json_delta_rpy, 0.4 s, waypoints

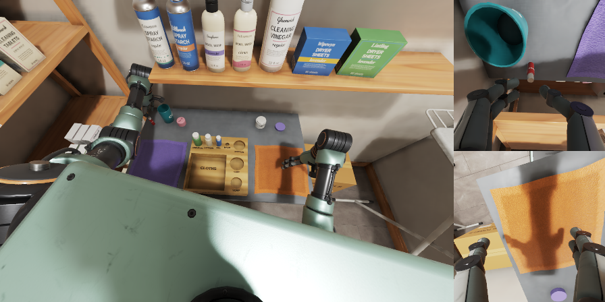R 432 -237 92, 0 0 -100, 0 100 0, 126, tips 0 -75 146, 12 74 147, -12 74 147. L 543 569 108, -7 34 -94, -98 -20 0, 32, tips 0 25 145, 12 -24 147, -12 -24 147. Base. Camera 115 18 728, 44 12 -89, 26 -97 0

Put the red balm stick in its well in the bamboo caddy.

{"right": {"position": {"x": 0.2, "y": 0.2, "z": 0.0}, "index": {"index_x": 0.0, "index_y": -0.1, "index_z": 0.0}, "middle": {"middle_x": 0.0, "middle_y": -0.1, "middle_z": 0.0}}, "left": {"position": {"x": -5.7, "y": 8.4, "z": -51.5}, "rotation": {"roll": 0.0, "pitch": 0.0, "yaw": -0.1}, "grip": 0.20, "thumb": {"thumb_x": 0.0, "thumb_y": -1.8, "thumb_z": 0.0}, "index": {"index_x": 0.0, "index_y": 2.3, "index_z": -0.1}, "middle": {"middle_x": 0.0, "middle_y": 1.3, "middle_z": -0.1}}}
